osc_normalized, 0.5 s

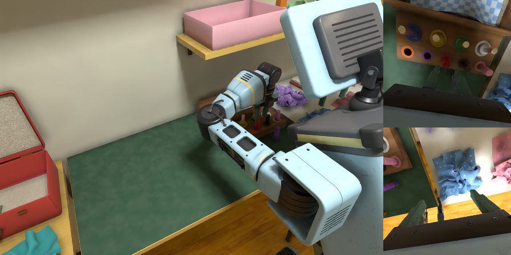R 396 -271 168, 1 0 -100, -1 -100 0, 107. L 509 3 115, 7 -1 -100, 0 -100 1, 34. Base. Camera -148 611 762, 72 -31 -63, -44 -89 -7

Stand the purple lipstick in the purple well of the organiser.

[0.000, 0.000, 0.000, 0.000, 0.000, 0.000, -0.95, -0.256, -0.172, 0.013, -0.001, -0.007, 0.001, 0.30, 0.000, 0.000, 0.000]
